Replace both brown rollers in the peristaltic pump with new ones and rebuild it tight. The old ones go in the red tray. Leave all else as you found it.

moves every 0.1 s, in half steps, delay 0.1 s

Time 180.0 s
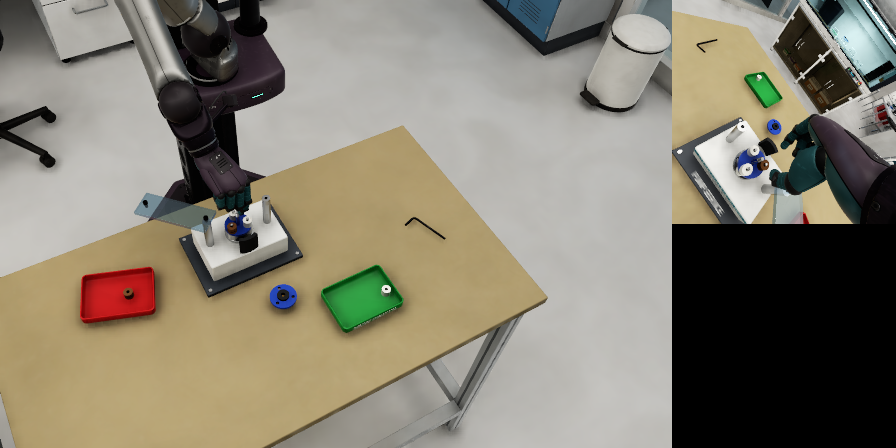C552 R464766469493600493573501431022t515521624i515571626m506544574r490540566l479539560e411671558

R496580499t500502500i500499500m499500500
R499582501i500501500
R499570501
R500546503
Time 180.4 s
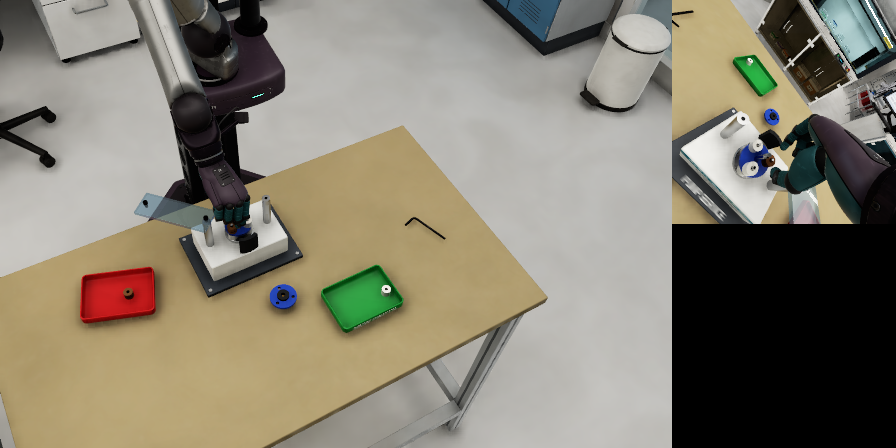C552 R463778468490599491568500427018t515523624i515570625m506544574r490540566l479539560e415672551

Rm501500500
hold
hold
hold
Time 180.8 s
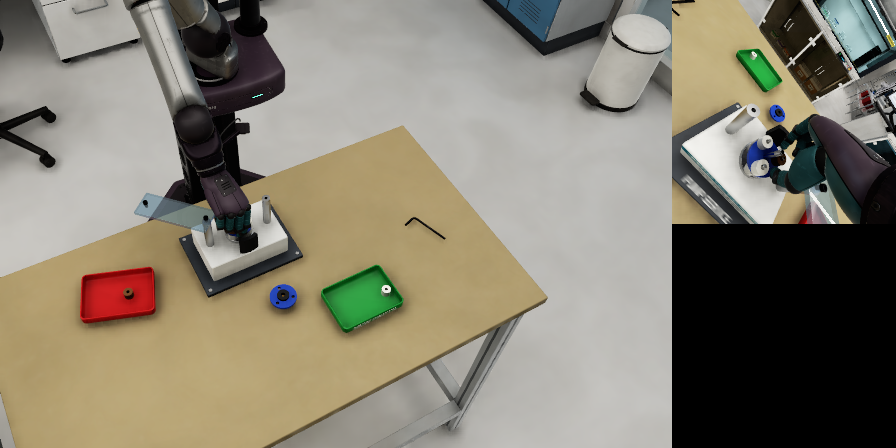C552 R464782468490599491568500427019t515523624i515570625m507544574r490540566l479539560e415673549

Rt500505500i500495500
hold
Rt500505500i500495500
Rt500504500i500495500
Rt500504500i500495500
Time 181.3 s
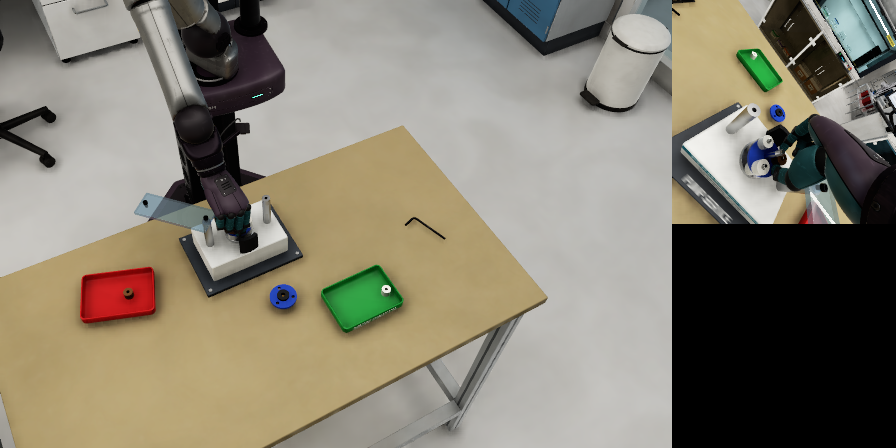C552 R463782468490599491568500427010t515529624i515564626m507544574r490540566l479539560e415673549

Rt499504500i500495500
Rt499500500i500498500
Rt500505498i501494498m500500499
Rt502511497i502489496m500500497r500500497l500500498
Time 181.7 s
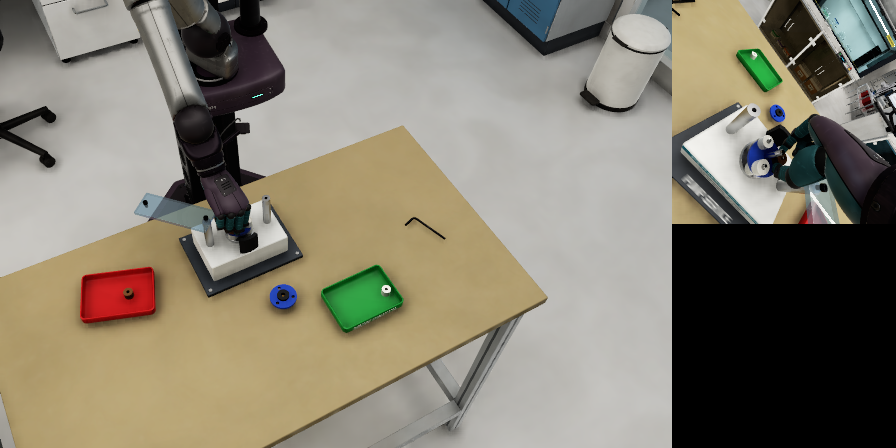C552 R464782468490599491568500427008t515530625i515562626m507544574r490540566l479539560e415673550

Rt502515495i502486495
R499496501i502487496m500500497r500500497l501500497
R499486501m500500497r500500497
R499468501m500500497l501501497
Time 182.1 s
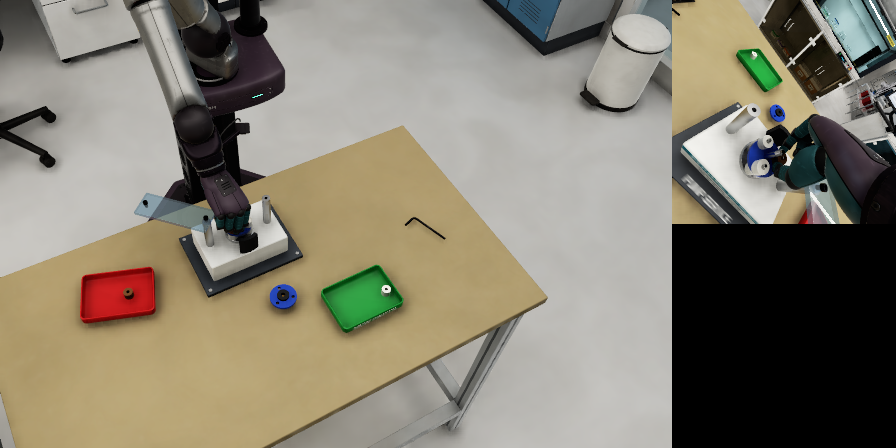C552 R463782468490599491568500427005t516532624i516561625m507544571r490540562l479539557e415673550

R500442503t501513496m500500497r500500497
R499420501
R494412500i502486495m500500497r500501497l500500498
R489416497
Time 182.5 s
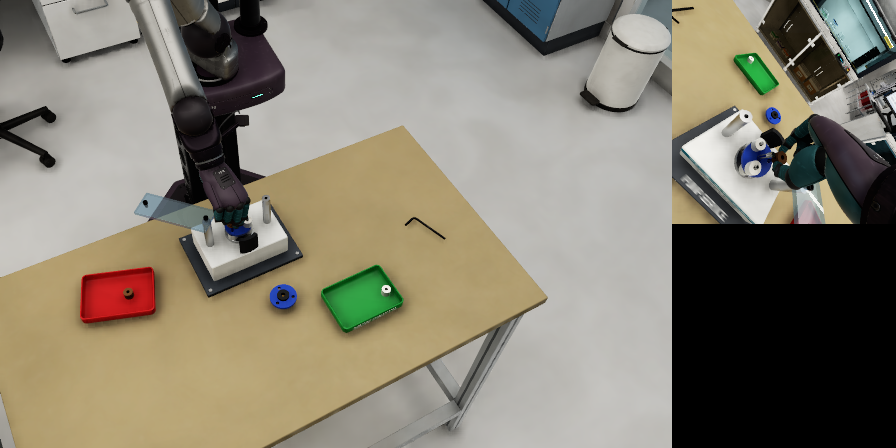C552 R463773468490599491568500426005t516532624i516561626m507544567r490540559l479540554e415670556

R467434487m500500497l500500498
R443452475e462510516
R409472461500500500500m500501498r499501499l500501499e439524499
R381486447
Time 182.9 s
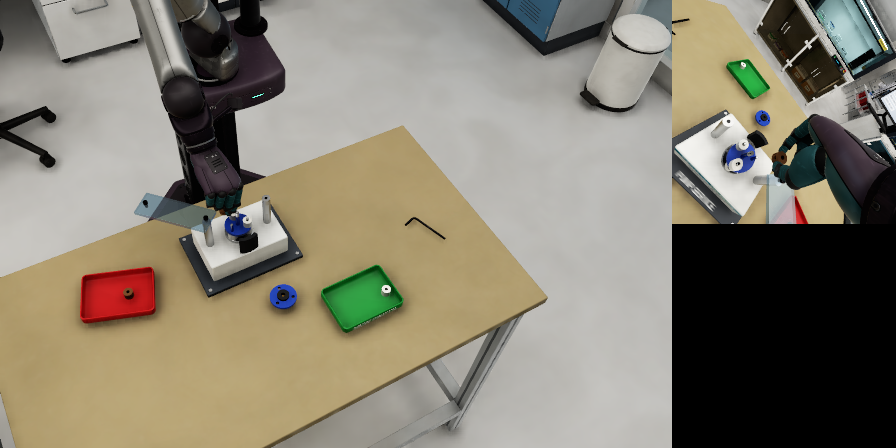C552 R456762464490599491568500427005t516532624i515560625m507545564r490542557l479540552e410671560

R360494440
R351498434r500501499l500501499
R348500434
R348502434
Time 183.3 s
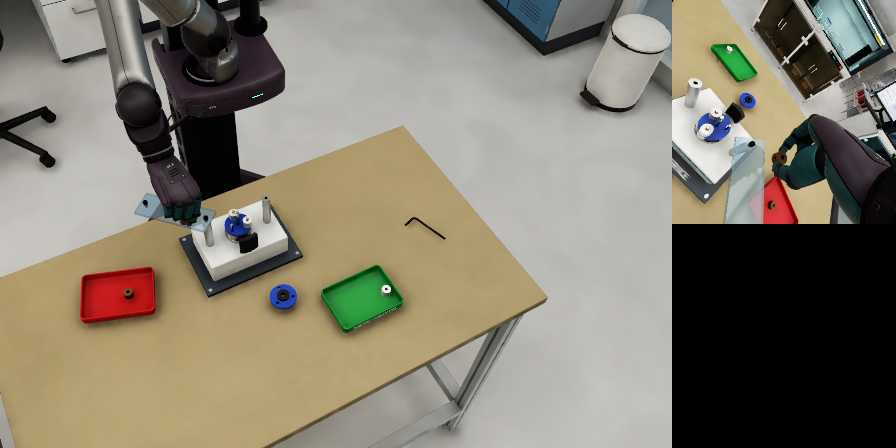C552 R436761455490599491568500427006t516532624i515560625m507545563r490542556l478541551e397679557

R357508440
R367516444
R387526452
R404536458
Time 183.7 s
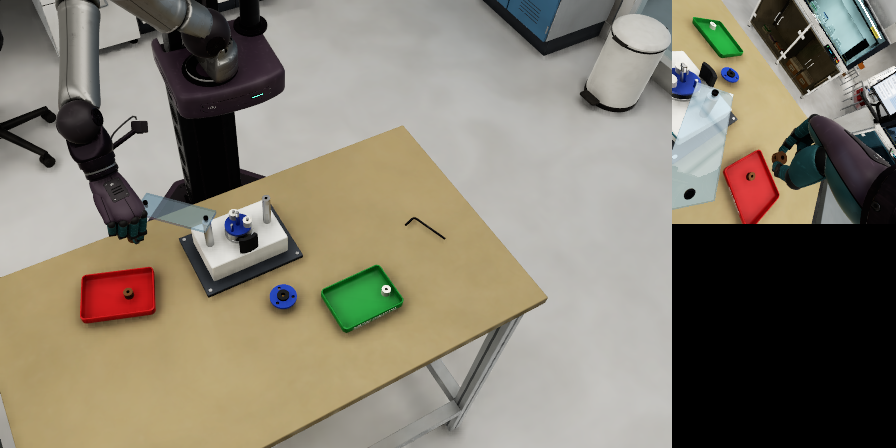C552 R411764444490599491568500427006t516532624i515560625m507545563r490543556l478542551e387689551

R422550468
R441562475
R459576485e467554476
R475584492
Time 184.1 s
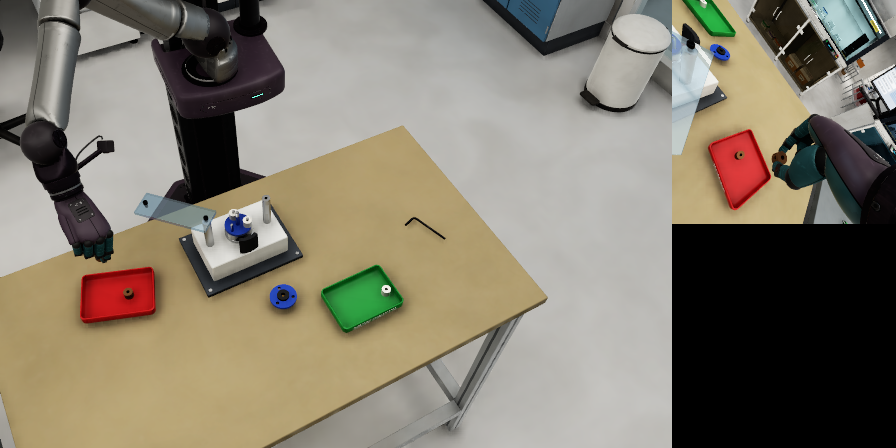C552 R400771439490599491568500427006t516532624i515560625m507545563r490543556l478542551e381697546

R489582497
R494570500
R501546501
hold
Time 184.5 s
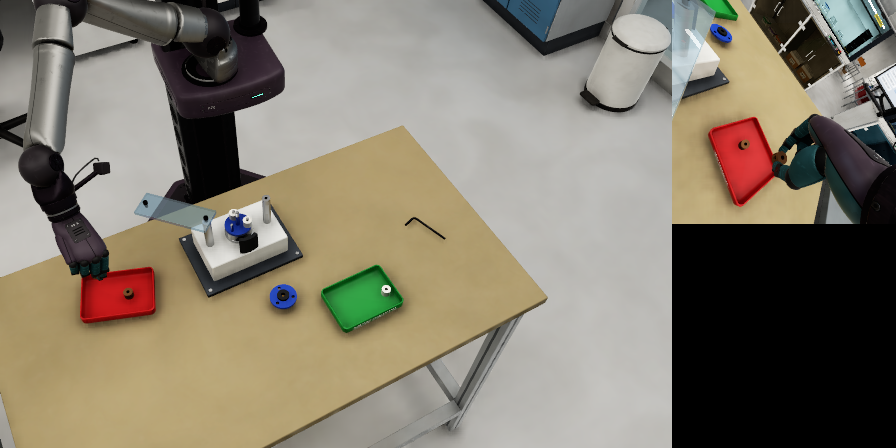C552 R398784438490599491568500427006t516532624i515560625m507545563r490543556l478542551e378704544

hold
hold
R500498503
hold
R500508503
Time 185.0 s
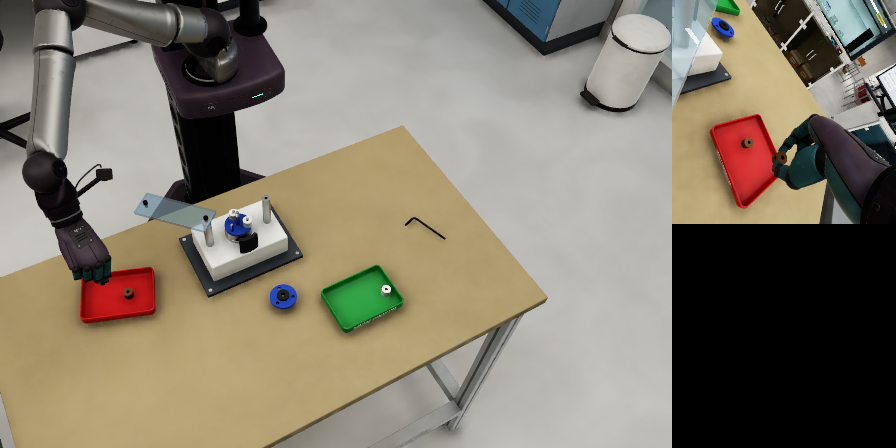C552 R398786438490599491568500427006t516532624i515560625m507545563r490543556l478542551e378704544

R500522503
R501544501t500512497i503486495
R501564501
R503576503
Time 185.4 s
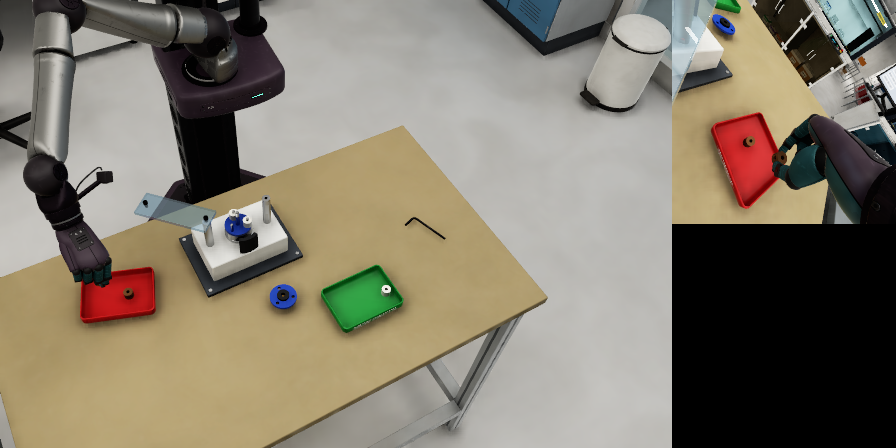C552 R398791438490599491568500427006t515532624i516560625m507545563r490543556l478542551e377707542

R501574504
R500560503t501514496i501487495
R500544503
R500528503t501507498i501493498
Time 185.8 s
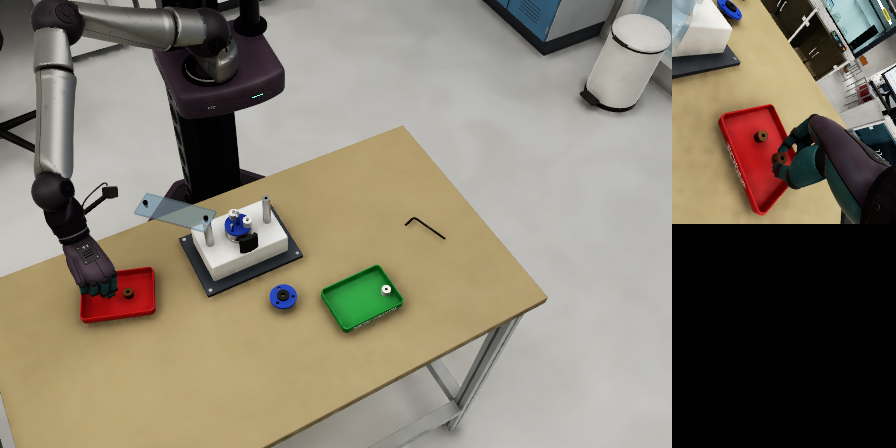C552 R398802438490599491568500427006t515531624i516560625m507545563r490543556l478542551e375712540

Rt500499500i501500500
Rt500498500i501502500
R501500501t500496500i500504500
Rt500493500i499509500m500499503r500499502l500499501
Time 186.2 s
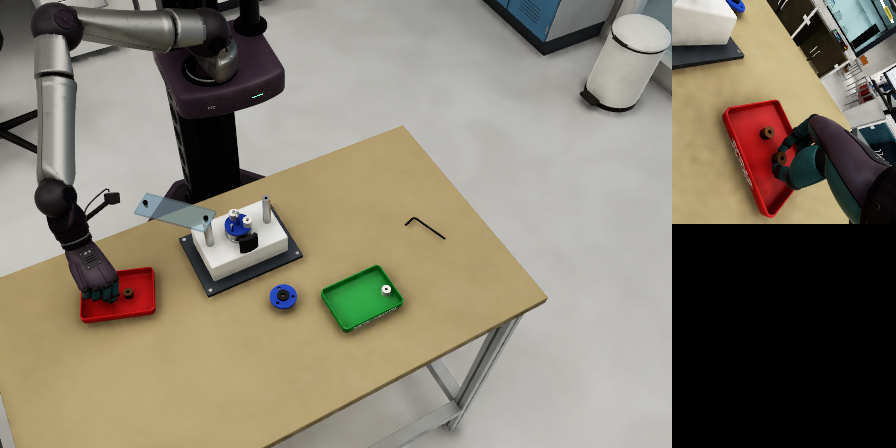C552 R398805438490599491568500427010t515529624i517562625m507545563r490543556l478542551e375713539

Rm500499506r500497503l501497503
Ri499505500m499498507r500498506l501498505
Rt500499500m499500506r500499504
Ri499500500m500500505r500500503l500500502
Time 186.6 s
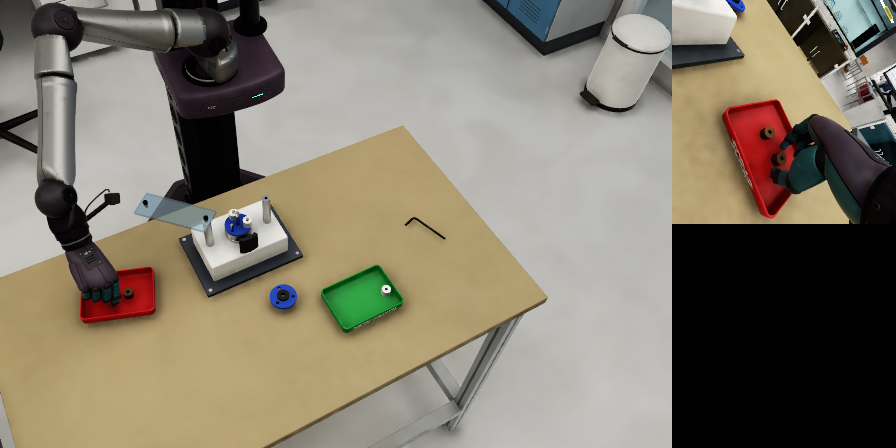C552 R398805438490599491568500427019t515523624i516570625m506543570r490540561l479539555e375713539

Rm500500502r500500502l500500503
Rm500500502r500500502
Rr500500502
Rr500500502l500500502
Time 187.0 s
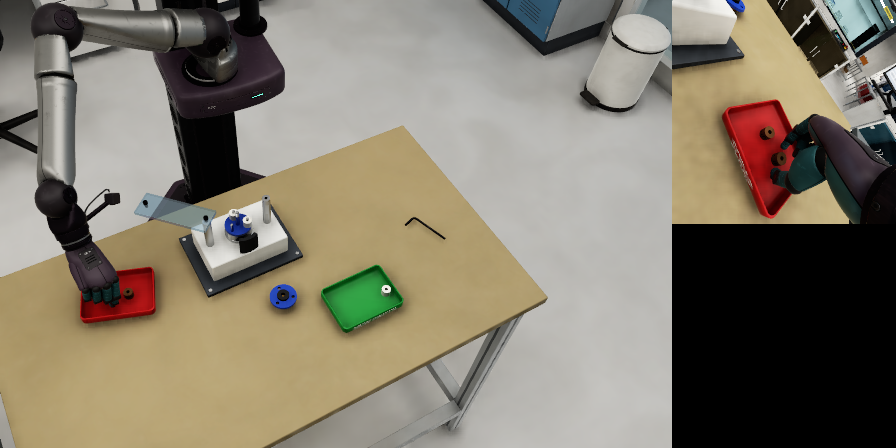C552 R398805438490599491568500427019t515523624i515570625m506543574r490540565l478539559e375713539

Rr500500502
R500494503
R500474503t501505499i501495499l501500500
R503448503t501503500i500497500
R511426503t500505499i500496499
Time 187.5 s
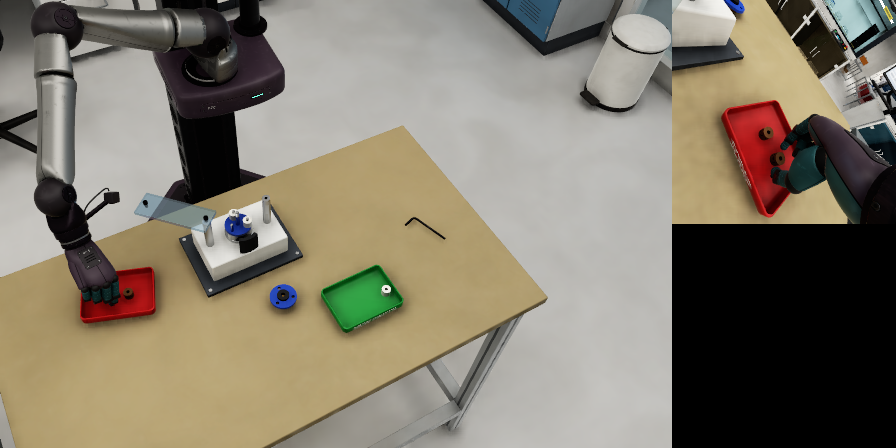C552 R398801438490599491568500427015t515526624i516567625m506543574r490540566l479539559e375712540

R521416504t500499500i499501500
R538420504500502500500t500504499i500496499m500500499
R557428505t500498501i500502501m500500501
R582444505500502500500t500503500i500497500m500500499
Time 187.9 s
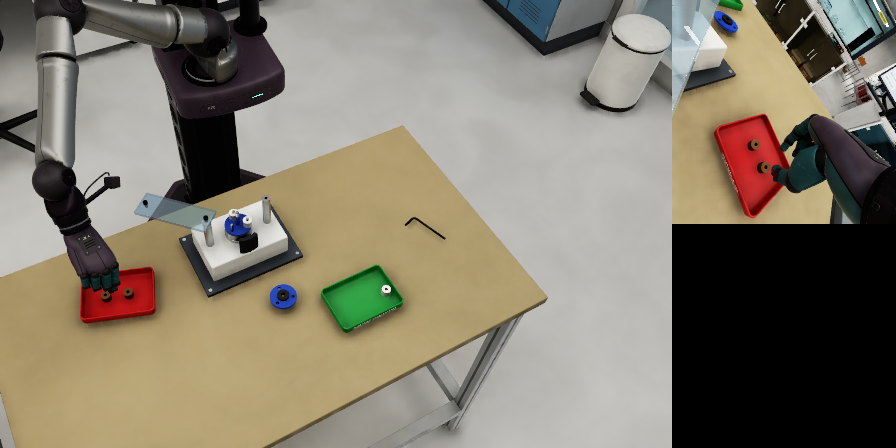C552 R403789438490599491567500426012t515528624i515566625m506543574r490540566l479539559e380703542

R602456505500504500500t500498501i500502501m500500501
R626472507
R644482508500504500500
R658490511500506500500e588448471
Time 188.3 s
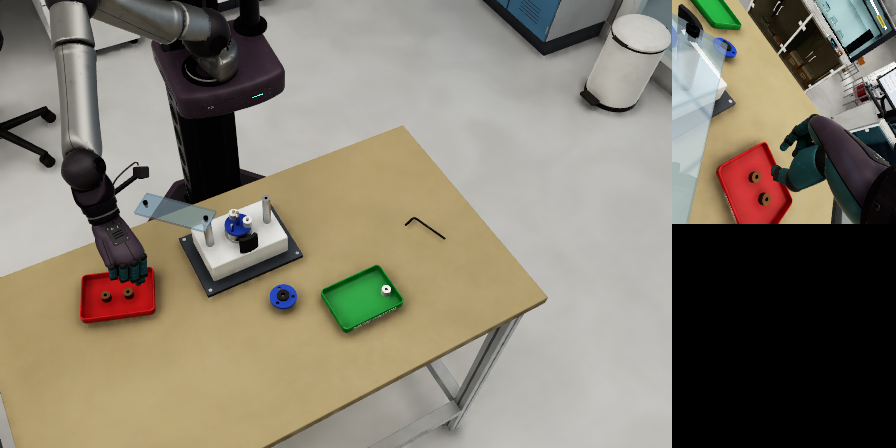C552 R421784439489599491566500425014t515526625i515568626m506543574r490540566l479539559e389694540

R667494511500506500500
R671496512500506500500
R673498511500506500500
R673498511500506500500
